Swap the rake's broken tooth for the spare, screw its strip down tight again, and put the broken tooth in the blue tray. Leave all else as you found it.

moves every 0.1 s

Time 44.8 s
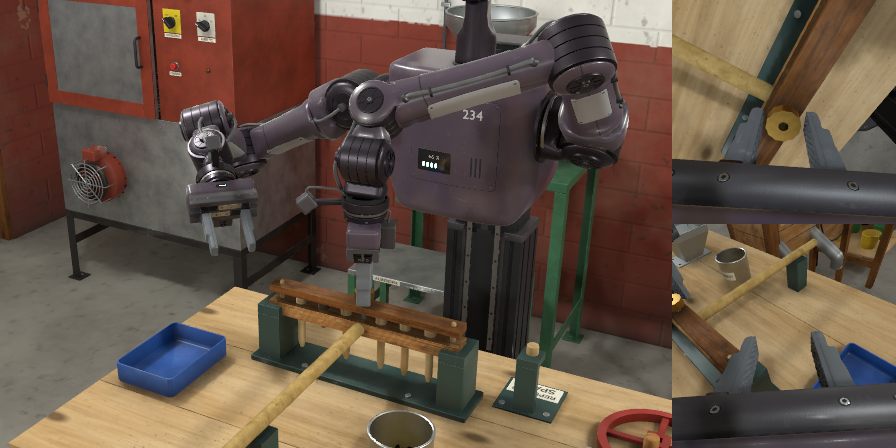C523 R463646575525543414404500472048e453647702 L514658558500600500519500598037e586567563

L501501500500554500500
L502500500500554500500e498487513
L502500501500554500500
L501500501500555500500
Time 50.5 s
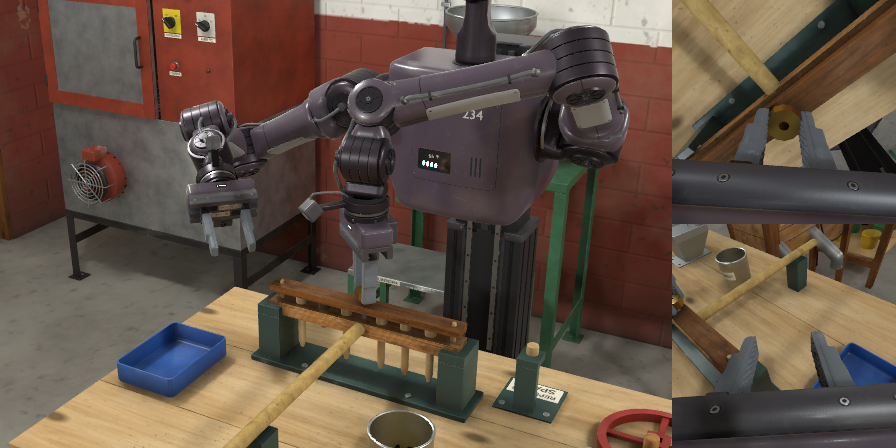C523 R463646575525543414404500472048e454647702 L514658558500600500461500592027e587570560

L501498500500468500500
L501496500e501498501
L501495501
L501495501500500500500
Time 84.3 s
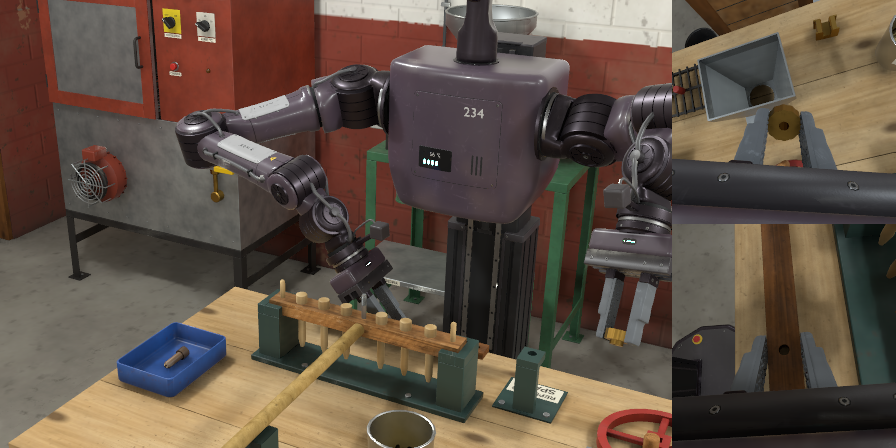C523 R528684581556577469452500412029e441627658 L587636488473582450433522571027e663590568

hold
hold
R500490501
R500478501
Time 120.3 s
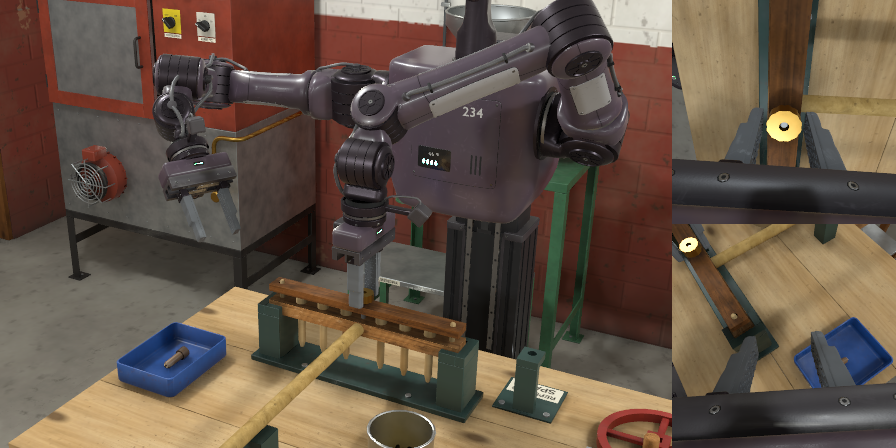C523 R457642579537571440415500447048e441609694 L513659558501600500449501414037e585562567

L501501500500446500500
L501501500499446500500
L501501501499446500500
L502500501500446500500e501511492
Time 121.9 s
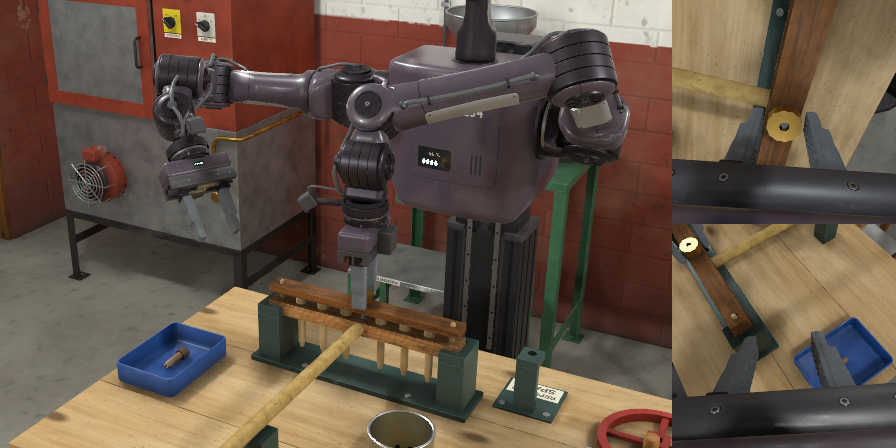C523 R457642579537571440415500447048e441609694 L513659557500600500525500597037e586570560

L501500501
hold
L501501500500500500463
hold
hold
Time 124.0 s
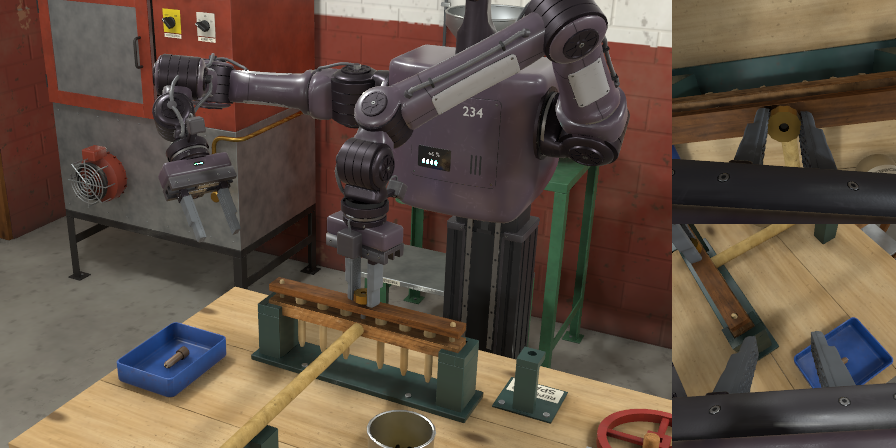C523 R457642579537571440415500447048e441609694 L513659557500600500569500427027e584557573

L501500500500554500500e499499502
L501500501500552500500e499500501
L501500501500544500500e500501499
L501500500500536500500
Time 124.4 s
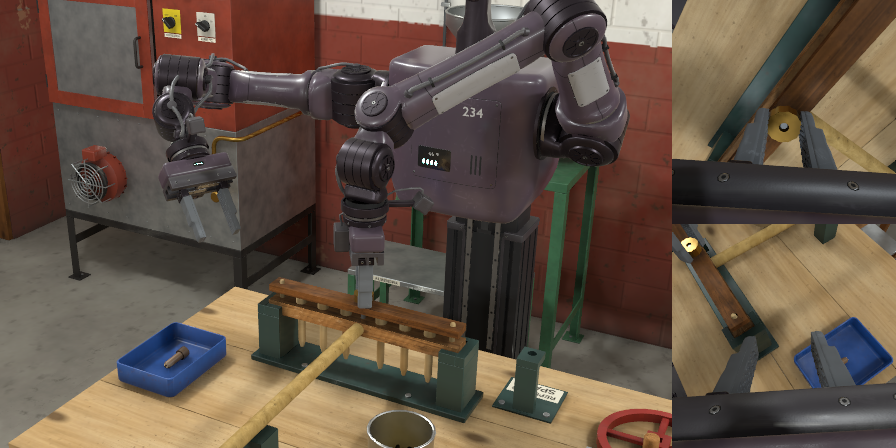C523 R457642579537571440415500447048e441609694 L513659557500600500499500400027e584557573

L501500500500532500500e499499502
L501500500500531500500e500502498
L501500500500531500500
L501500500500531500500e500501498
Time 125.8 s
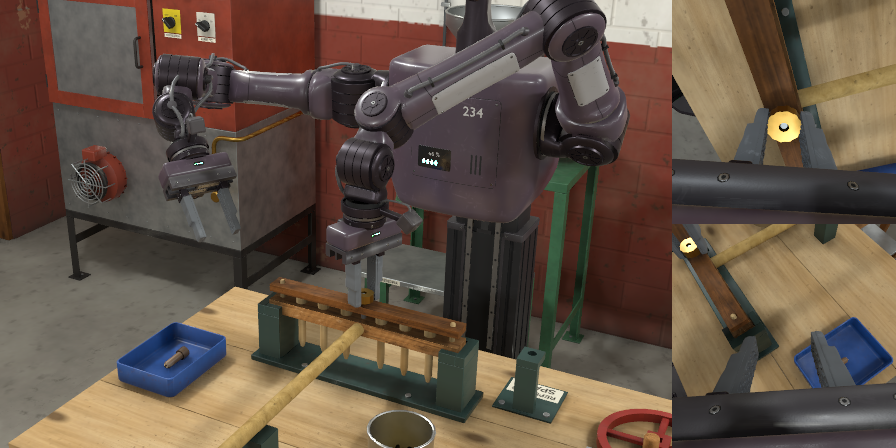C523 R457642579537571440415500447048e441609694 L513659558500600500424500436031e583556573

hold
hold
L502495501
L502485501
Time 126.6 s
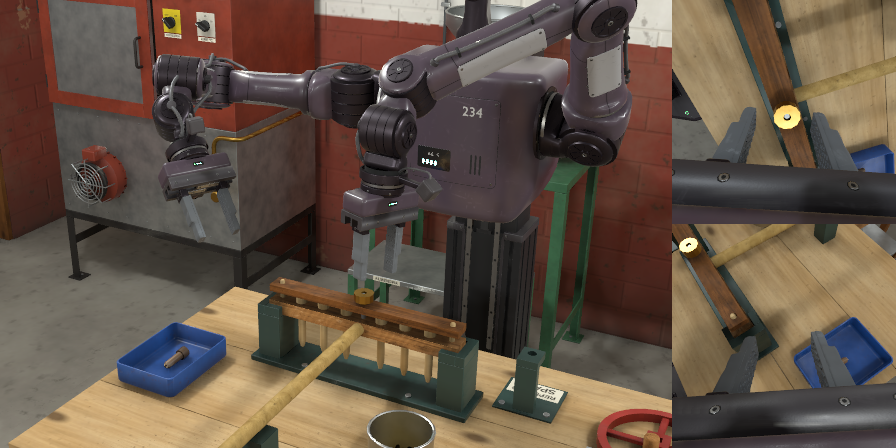C523 R457642579538571440415501447048e441609694 L517648556494600494423491437050e597550575

L530488489488500513500e557506484
L531489489488500513500e558512484
L529489490489500512500e554517487
L526490492490500510500e547519491
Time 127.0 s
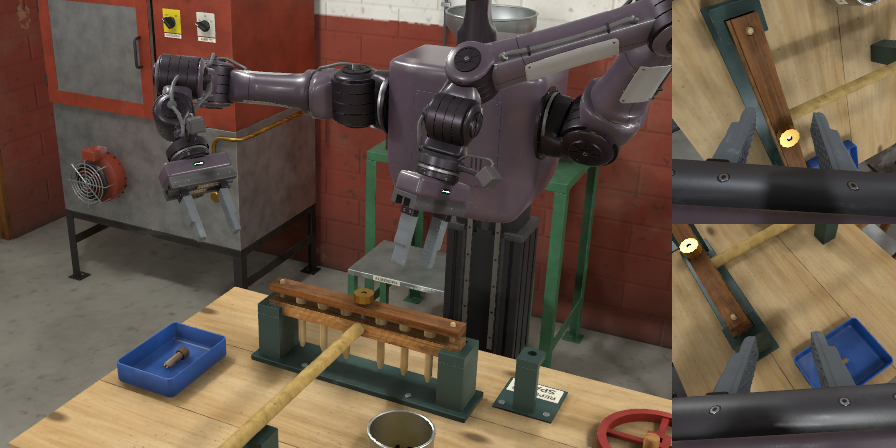C523 R457642579537571440415500447048e441609694 L531641551475594476427465441050e623555568

L521492494491499508500e537518494
L514495496494499506500e525514496
L508498498497500503500e514509497
hold
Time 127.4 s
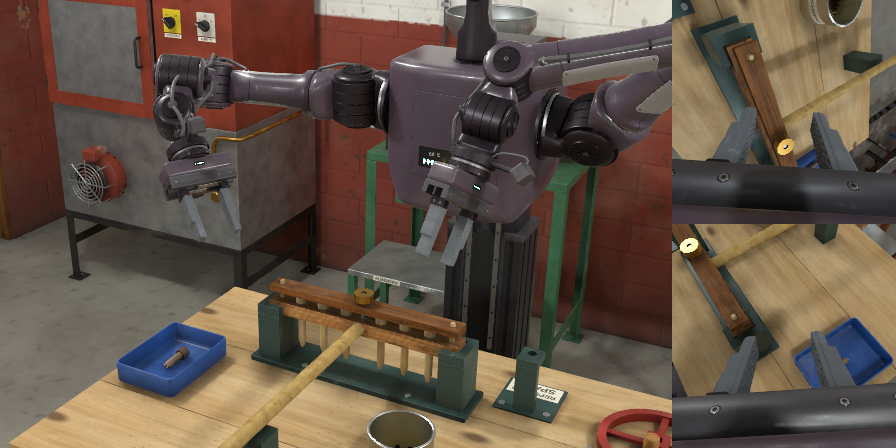C523 R457642579537571440415500447048e441609694 L539638548464587466433450445050e636561567

hold
hold
hold
hold
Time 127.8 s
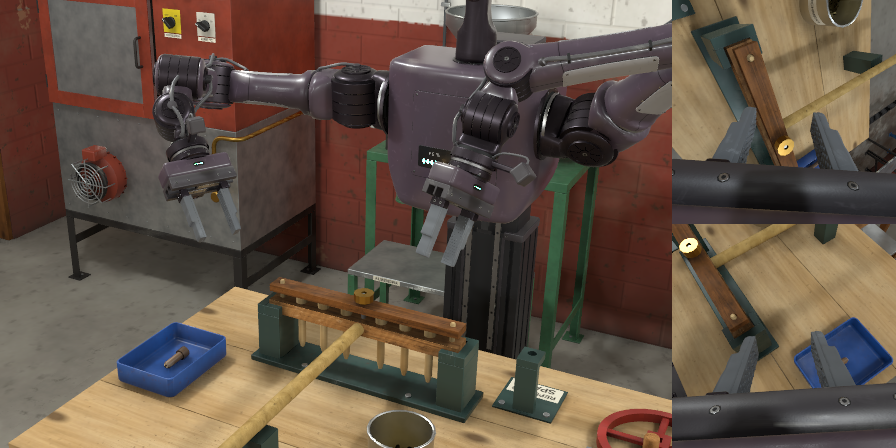C523 R457642579537571440415500447048e441609694 L539638548464587465432450445050e636561566

hold
hold
hold
hold
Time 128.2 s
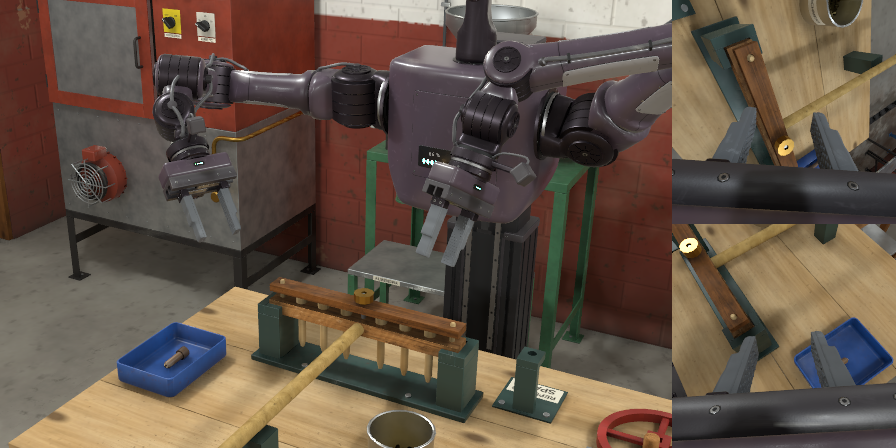C523 R457642579537571440415500447048e441609694 L539638548464587466432451445050e636561566

hold
hold
hold
hold
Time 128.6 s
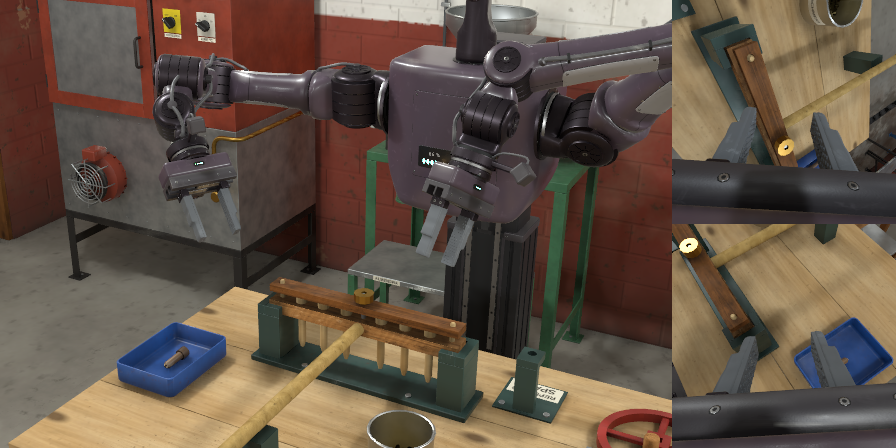C523 R457642579537571440415500447048e441609694 L539638548464587466432451445050e636561566

done
